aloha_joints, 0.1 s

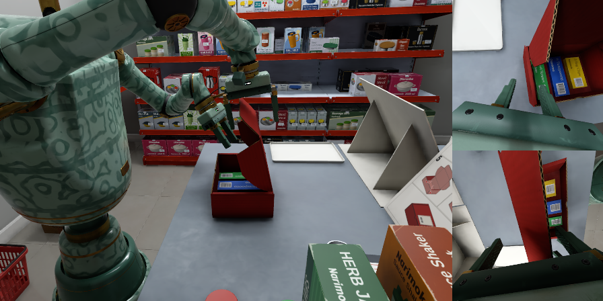R joints 120 1 -115 80 -94 82 -40, 512 26 1064, 16 -1 -99, -99 5 -16, 108. L joints 36 36 -42 131 68 -112 72, 448 139 960, 52 -22 -83, -39 -92 0, 47. Torso joints 349. Base. Camera 428 -683 1301, 1 91 -41, 100 -2 -3
[0.623, 0.635, -0.732, 2.292, 1.193, -1.952, 1.262, 0.43, 2.097, 0.023, -2.010, 1.389, -1.639, 1.439, -0.690, 0.98, 0.349, 0.000, 0.000, 0.000]

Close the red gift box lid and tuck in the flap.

[0.640, 0.697, -0.690, 2.257, 1.295, -1.829, 1.023, 0.43, 2.097, 0.023, -2.010, 1.389, -1.639, 1.440, -0.690, 0.98, 0.349, 0.000, 0.000, 0.000]
